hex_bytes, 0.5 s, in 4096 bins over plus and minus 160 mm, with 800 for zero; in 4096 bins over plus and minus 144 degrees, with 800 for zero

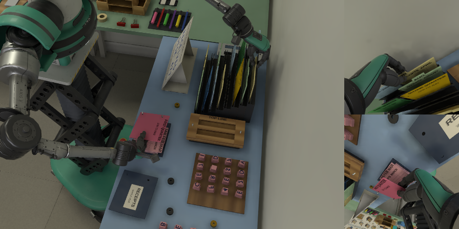R -103 1103 755, 22 19 96, -6 98 -18, 0, tips 14 39 124, 24 50 126, 6 52 125, -10 43 56, -22 42 51. L 322 955 990, 4 100 -1, -98 4 20, 1, tips 15 -37 125, 24 -54 126, 7 -54 126, -10 -40 66, -22 -39 59. Base. Camera 1184, 0 79 61, 100 0 0

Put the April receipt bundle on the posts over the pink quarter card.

80187281D7DE7FC815FFF8008008008008008008008008008008008008008008007F7805747800800800FFF8197507CC7F08327D87F884F7D68008007BC80B7F47DB800800800
